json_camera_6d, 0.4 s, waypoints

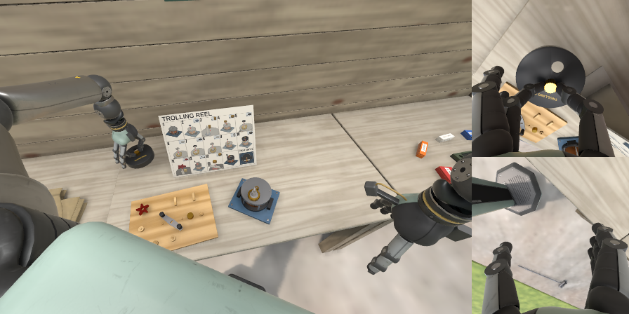R 322 175 408, -1 63 78, 58 -63 52, 126, tips 0 -75 145, 23 74 147, 0 74 147, -23 74 147. L -439 -24 812, 0 62 79, 58 -64 51, 14, tips 0 17 144, 23 -80 144, 0 -15 146, -23 -80 144. Base. Head 20 51. Camera 1610, 0 -63 -78
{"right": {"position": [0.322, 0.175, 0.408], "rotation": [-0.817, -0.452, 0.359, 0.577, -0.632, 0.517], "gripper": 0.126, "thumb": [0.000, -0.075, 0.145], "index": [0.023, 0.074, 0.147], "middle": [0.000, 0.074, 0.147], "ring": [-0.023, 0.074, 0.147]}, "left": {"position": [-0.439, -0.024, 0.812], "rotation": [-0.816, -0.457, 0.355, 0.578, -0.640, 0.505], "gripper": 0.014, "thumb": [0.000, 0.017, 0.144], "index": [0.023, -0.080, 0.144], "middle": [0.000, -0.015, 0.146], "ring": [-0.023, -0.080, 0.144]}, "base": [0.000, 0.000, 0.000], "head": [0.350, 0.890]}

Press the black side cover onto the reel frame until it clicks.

{"right": {"position": [0.323, 0.175, 0.408], "rotation": [-0.817, -0.453, 0.358, 0.577, -0.632, 0.517], "gripper": 0.126, "thumb": [0.000, -0.075, 0.145], "index": [0.023, 0.074, 0.147], "middle": [0.000, 0.074, 0.147], "ring": [-0.023, 0.074, 0.147]}, "left": {"position": [-0.366, -0.018, 0.725], "rotation": [-0.959, -0.225, 0.173, 0.284, -0.746, 0.602], "gripper": 0.000, "thumb": [0.000, -0.003, 0.135], "index": [0.023, -0.078, 0.145], "middle": [0.000, 0.015, 0.130], "ring": [-0.023, -0.078, 0.145]}, "base": [0.000, 0.000, 0.000], "head": [0.348, 0.890]}
